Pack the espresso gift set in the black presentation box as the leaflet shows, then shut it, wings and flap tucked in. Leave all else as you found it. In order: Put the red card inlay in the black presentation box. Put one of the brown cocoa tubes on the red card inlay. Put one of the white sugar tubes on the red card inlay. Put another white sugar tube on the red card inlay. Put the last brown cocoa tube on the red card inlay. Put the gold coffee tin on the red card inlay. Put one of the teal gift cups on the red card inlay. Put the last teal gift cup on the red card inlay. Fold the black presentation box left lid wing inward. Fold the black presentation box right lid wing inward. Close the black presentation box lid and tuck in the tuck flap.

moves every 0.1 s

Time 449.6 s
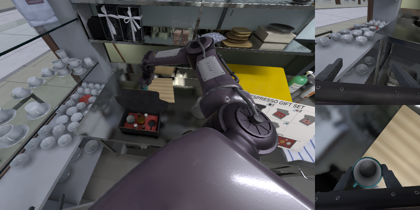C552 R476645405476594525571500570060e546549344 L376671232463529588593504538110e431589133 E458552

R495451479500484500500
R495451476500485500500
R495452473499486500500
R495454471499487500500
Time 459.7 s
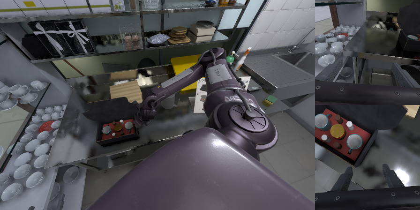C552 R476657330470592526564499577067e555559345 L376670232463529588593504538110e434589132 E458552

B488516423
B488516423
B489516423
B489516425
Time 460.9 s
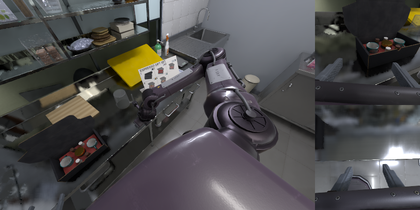C552 R476657330470592526564499577067e557559343 L376670232463529588593504538110e432589133 E458552

B499502491
hold
hold
hold
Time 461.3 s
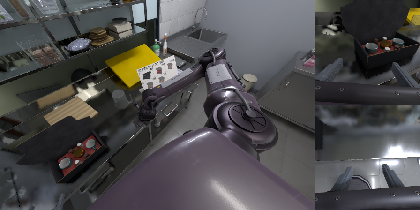C552 R476657330470592526564499577067e558559343 L376671232463529588593504538110e432589133 E458552

hold
hold
E510500
E533500
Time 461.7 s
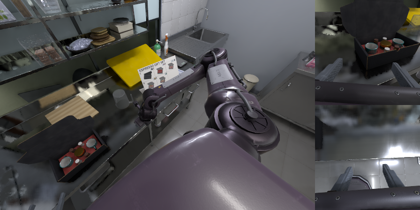C552 R478657331471592527566499575067e561559342 L376670235465529589593504536110e429589135 E459552

E565500
E597500
E622500
E638500
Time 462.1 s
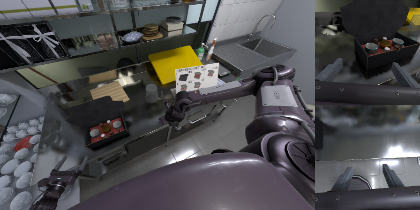C552 R524657333484592537591499541067e603559308 L391670288505529596600504493110e398589175 E484552

E641500
E632500
E612500
E582500
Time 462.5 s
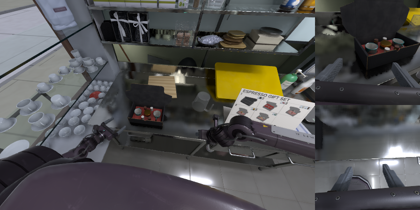C552 R577657306506592539599499486067e631559243 L441670340556529578581504441110e386589240 E516552

E548500
hold
hold
hold
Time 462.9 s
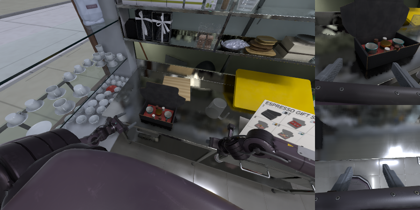C552 R586657297511592538597499475067e632559228 L454670347564529571573504432110e388589254 E523552

hold
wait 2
R499499503501498500484 L502498502501502499460
R498499508502495500500 L504497507501505499460
R497498516503491499500 L507496513502509498460
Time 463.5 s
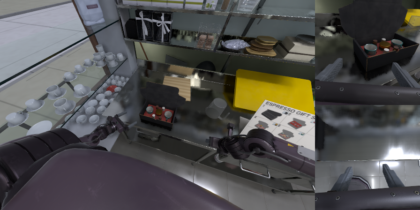C552 R585657299510591540598499478067e632559229 L455670349567528569571504430110e389590256 E523552

R496497524505488499500 L511494518502512496500
R494496530506486500500 L512491522502515496500
R493497531506484500500 L511488525501517498460
R492496533507484501500 L509484527499517500466
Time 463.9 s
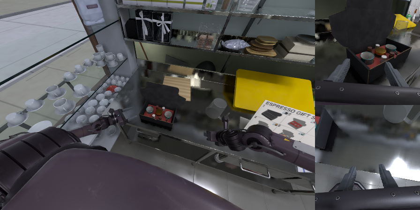C552 R582655312501588548600499500051e631559231 L460667358582522553554503416070e392592268 E523552

R491496534508485501500 L507482527498516502500
R489496536508485501500 L504482527497515505500
R489496537508485502500e493501519 L501483527496514509500
R488496536507485503500 L498484525496511511500
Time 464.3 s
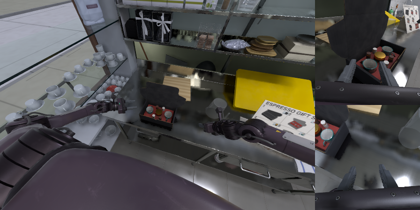C552 R577654329487582556597500523051e629560237 L462660371590530531532501405051e396587285 E523552

R487497534507486503500 L496486522496509512500
R486498532506486502500 L495490520496508513500
R485499531505485502500 L495492520497507514500
R484500530504484503500 L495495521497507514500
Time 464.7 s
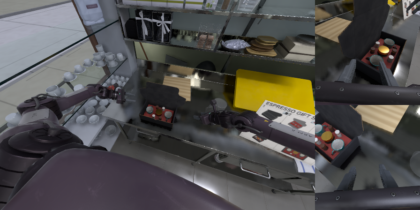C552 R571654344471576558590500544051e624562246 L459656381586548518520500402051e402580298 E523552

R484501528503484503500 L496497522497507515500
R485502525503484502500 L499500521497506515500
R485503522503483502500 L501503519498505515500
R487504520502484502500 L504503515499504512500e540492525
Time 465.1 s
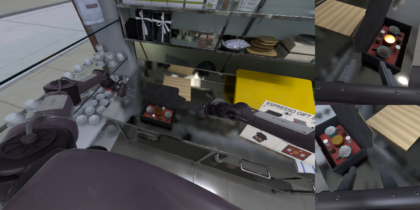C552 R563655356454572551575501566051e616565257 L457657390574567507511499401051e418574314 E523552

R488505518501485501500 L509503509500502506500e528498515
R490505514501489500500 L508502502e517502507
R492504510501495500500 L504501498e510503504
R495503505500498500500 Le506502503
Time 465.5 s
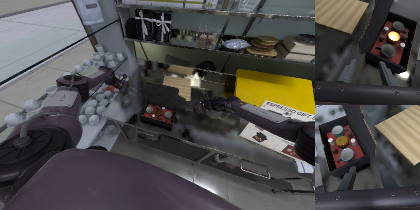C552 R558658363445571544563501578051e606568265 L459658394571571506509499400051e424573317 E523552

R499500501
hold
hold
hold
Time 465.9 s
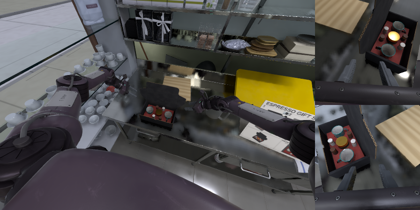C552 R558658364445571543562501578051e605568266 L459658394570571506509499400051e423573317 E523552

hold
hold
L501497495
R501499497 L502496494
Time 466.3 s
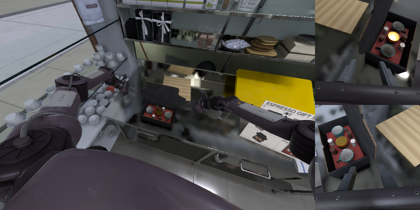C552 R558658364445571543562501578051e605568266 L460658393571571506509499400051e423573317 E523552

hold
hold
L501499497
R500499499
R500499501 L502499499
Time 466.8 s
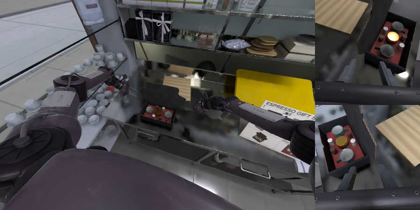C552 R558658364445571543562501578051e605568266 L460658393571571506509499400051e422573317 E523552

R501499504 L505499502
R500499511501501501500 L510499507e523504510
R497499520 L517499514501500501500e534506511
R491499521501500500500 L524499512e532506509
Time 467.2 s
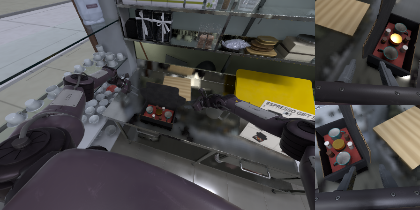C552 R558658370444571544563501578051e600571270 L464658398570571506509499400051e430574320 E523552

R483498515 L526499502e512501504
R481498507 L522498494e497498500
R484498502 L516497491e496499501
R491498500 L510497492
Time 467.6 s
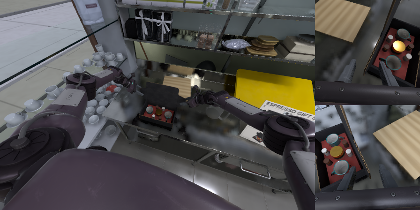C552 R550658375445571544563501578051e593572273 L473658398570571506509500400051e430573319 E523552

R497498499
hold
hold
L501499497
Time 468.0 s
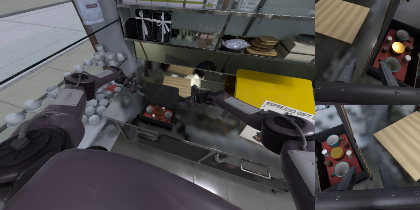C552 R549658376445570544563501578051e592572274 L474658398570571506509500400051e429573319 E523552

R500499497
L500498496
R500498496 L500498496
L500498496
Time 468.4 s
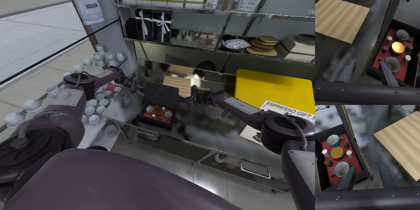C552 R549658375445570544563500578051e592572274 L474658398570571506509500400051e429573319 E523552

hold
hold
hold
R500499496500503500460 L501499495500498500460
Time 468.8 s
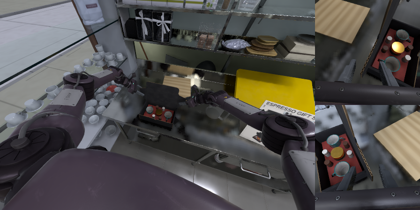C552 R549658375445571545563500577051e592572274 L474658398570571507510500400051e428573319 E523552

R499500494500506500460 L501499493500495500460
R498499491500510500460 L500499490500490500460
R496499489500515500500 L500498488500485500500
R495498489501517500460 L500497488501483499500
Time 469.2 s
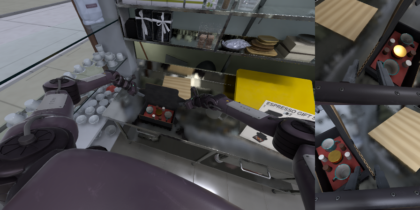C552 R548658372454571554577500564022e599571270 L474658394567571519527500404031e416573312 E523552

R495499489501518500471 L501497489501483499462
R495499492501518500500 L503498491501482499500
R495499494501518500500 L503498494502481499500
R497500496502519499500 L503499493503482499500
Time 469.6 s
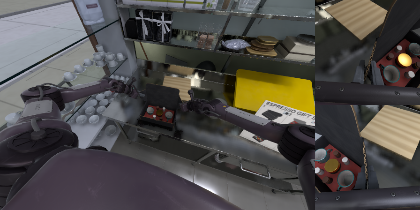C552 R545658369472570566591499541003e603573267 L476658391561570538552501415006e404574303 E523552

R496501495503519500500e495508501 L502501492503482498500
R496502493505518500500e494510501 L500501492505482497500
R496502493506517500500 L500501491506483496500
R496503493507517500500 L500502491506483496500
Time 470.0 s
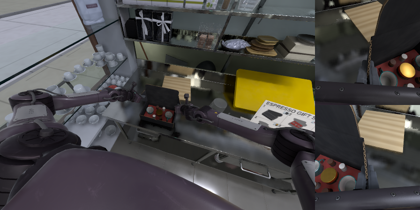C552 R543658367492564577599496514002e601577267 L476658388550564559574505432003e399574298 E523552

R496503493507517500500 L501502491506484495500
R496503494508516500500 L501503491506484495500
R495503494508516501500 L502503492506484494500
R495504494508516501500 L503504492506485494500
